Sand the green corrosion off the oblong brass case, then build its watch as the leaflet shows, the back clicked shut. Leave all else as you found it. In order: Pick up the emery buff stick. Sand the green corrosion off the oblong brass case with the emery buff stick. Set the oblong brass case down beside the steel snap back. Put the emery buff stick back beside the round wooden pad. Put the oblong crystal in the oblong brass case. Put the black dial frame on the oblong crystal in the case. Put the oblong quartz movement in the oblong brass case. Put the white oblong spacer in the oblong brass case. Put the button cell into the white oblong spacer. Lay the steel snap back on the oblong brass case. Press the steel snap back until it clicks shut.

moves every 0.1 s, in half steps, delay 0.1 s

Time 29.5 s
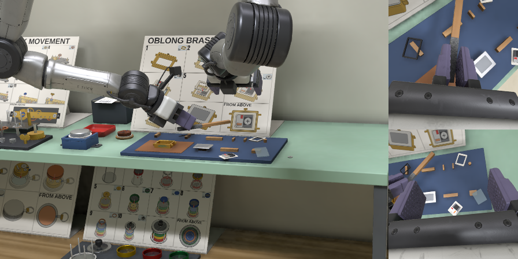C515 R524576639525558578595500470094e527531525 L496603664577559523530498405012e384547653

L540500491500540500500e549464638
L539500493500540500500e562458635
L539500493500540500500e573452624
L537502491500540500500e579452606
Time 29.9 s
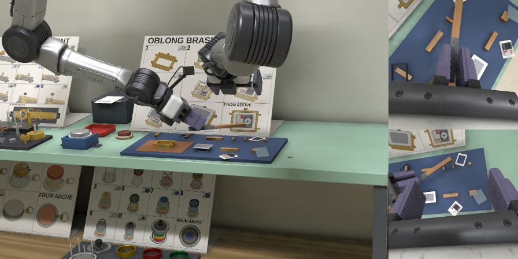C515 R524576639525558578595500470094e527531525 L504603662581559501502499400012e396539679

L539506490501540498500e584456587
L536514490501540498500
L533524490500536500500
L523532493500528500500
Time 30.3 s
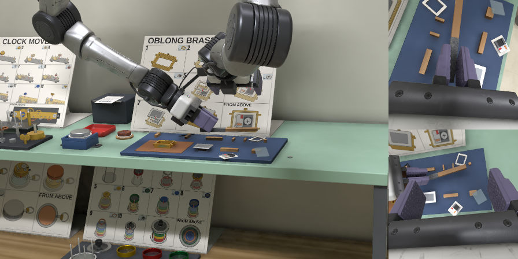C515 R524576639525558578595500470094e527531525 L510606660579559482477500403012e412532692

L514536496500516500500
L504532498
L501522498
L501512498
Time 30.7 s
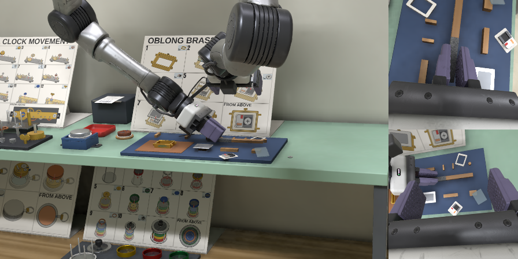C515 R524576639525558578595500470094e527531525 L513613659577559474468500405012e416534690

hold
L500502500502500501500
hold
hold
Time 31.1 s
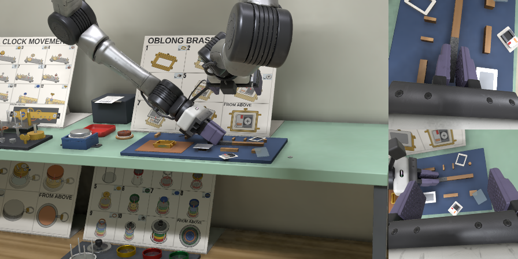C515 R524576639525558578595500470094e527531525 L513613659576559474468500405012e417534690

hold
R500500500500500500460 L500502500500500500540
R500500500500500500460 L500502500500500500540
R500500500500500500460 L500502500500500500540
R500500500500500500460 L500502500500500500540
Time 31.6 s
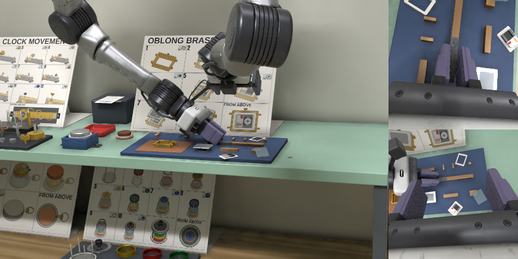C515 R524576639525558578595500470075e527531525 L513613659576559474467500405027e417534690

R500500500500500500460 L500502500500500500540
R500500500500500500460 L498502499500500500533
R500500500500500500468
hold
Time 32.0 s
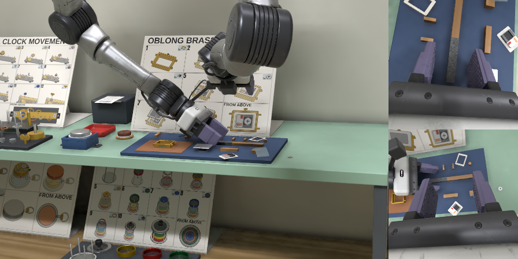C515 R524576639525558578595500470046e527531525 L513613658576559473467500406057e417535690

hold
L502502514
hold
hold
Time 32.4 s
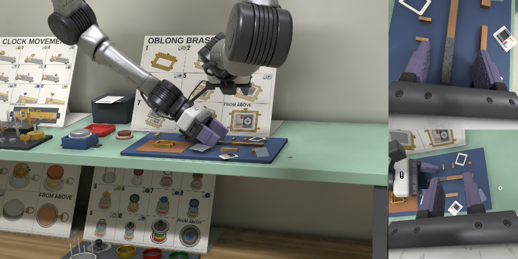C515 R524576639525558578595500470030e527531525 L512613658576559473467499406063e417535690

R502502504500496500500 L502488514
R502506507500488500500 L502466514
R504512511500480500500 L499448512501506498500
R507518513500472500500 L488450506501518498500
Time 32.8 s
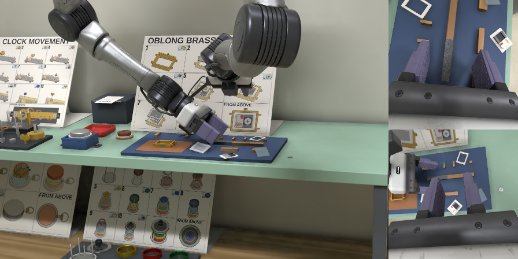C515 R524577640519558579597500477030e534532526 L512607659576559472466500406064e416530694

R506524512500466500500 L477468497500530500500
R506526512500464500500 L472486496500536500500
R506524512500464500500 L470496499500538500500e510472523
R506524512499464502500 L468500498499538502500e501484511
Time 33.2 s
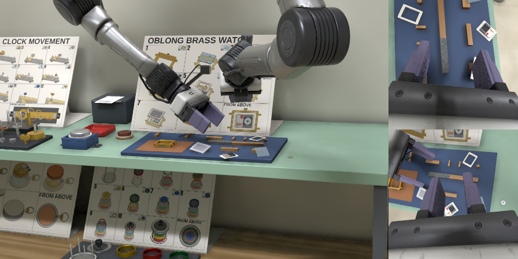C515 R526583643496558582600500505030e556534532 L506603659566559453442500419064e419522702

R507524511499464502500e618492560 L467502497499538502500e499490507
R507524511500464500500e618488570 L470500499500540500500e499494504
R507526511500464500500e611484575 L470500499500540500500e496498502
R506524512500464500500e598480580 L468500498500538500500e502498501
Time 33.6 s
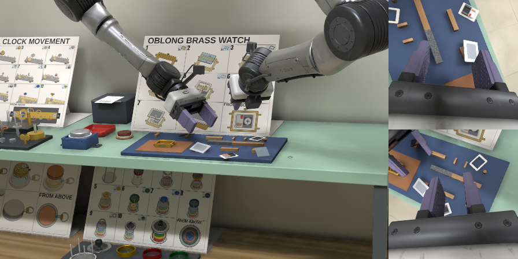C515 R527588645478558579596500527030e580532545 L500603659552559438424500435064e418520703

R507524511500464500500e586478581 L466502498500538500500e508494503
R507524511497464500500e578476582 L469500501500538500500e515492507
R507526511497462500500e568476584 L470500499500538500500
R507524511500464500500e560474585 L470498499500538500500
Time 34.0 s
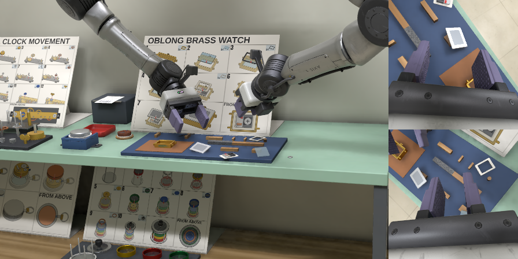C515 R528593647458558570586500551030e596527562 L493603658534559426409500458064e421519704

R507524508500464500500e552474586 L467500500500540500500
R505524509500464500500e544476586 L467500500500538500500
R507524511500464500500 L469500501500538500500
R508524509500464500500 L468500502499538502500e514502498
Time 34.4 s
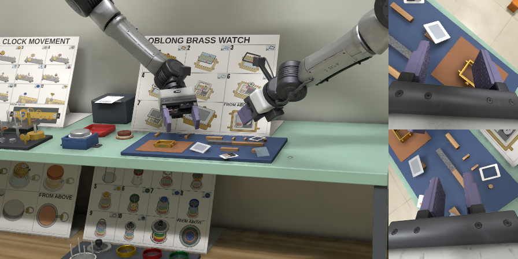C515 R530598649440558555568500573030e605522579 L486603659510559420401500488064e425517705

R508524509498464499500 L468500502499538502500e514506496
R505526509498462499500 L467502500500540500500e520502498
R507526511500464500500e505490568 L469504501500540500500
R508526509500464500500e496500550 L468508502502538501500
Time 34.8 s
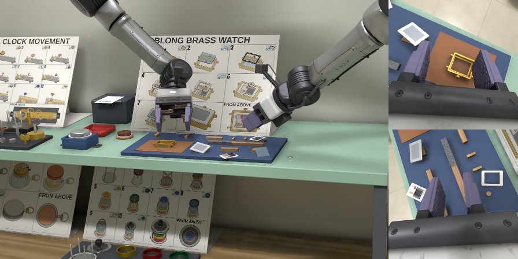C515 R532604652428558538547499588030e608519594 L479604659487559420401500517064e429518705

R506526505497468500500e492504539 L473512499502532501500e517510491
R505520504498476499500e492506529 L477514500500526500500e507518488
R502512504500486500500 L484510500500516500500e503514490
R502506501 L496504499500508500500e502504497
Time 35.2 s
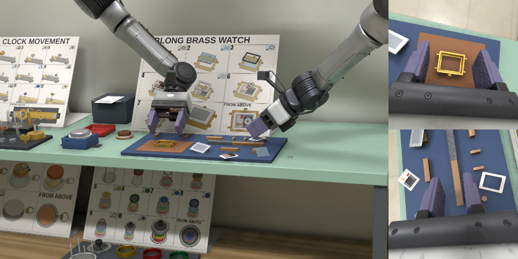C515 R532607652424559527533500594030e607520600 L475606659474559423405500532064e431520703

L500500500
hold
hold
R496508502 L498510496
